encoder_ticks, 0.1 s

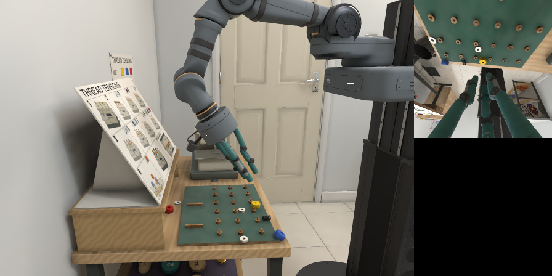R joints -25 15 69 90 -10 61 120, 434 132 113, -53 -1 -85, 63 -67 -39, 24. Torso joints 863. Base. Camera 561 832 413, -2 -96 -26, -100 2 -2
1767,2216,2835,3076,1930,2747,3412,24,863,0,0,2048

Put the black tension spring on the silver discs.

1759,2145,2968,2872,1889,2911,3482,24,863,0,0,2048
